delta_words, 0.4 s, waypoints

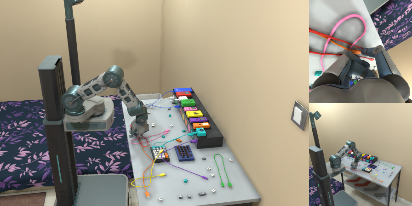R -81 1095 1685, -8 84 53, -25 -53 81, 0, tips 0 21 128, 16 0 157, 0 -19 96, -16 0 157. Base. Camera 1115, 1 46 89, 100 -2 0

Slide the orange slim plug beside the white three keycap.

R right 1 near 3 tipright 2t500506493i500500500m500495502r500500500 B500500500
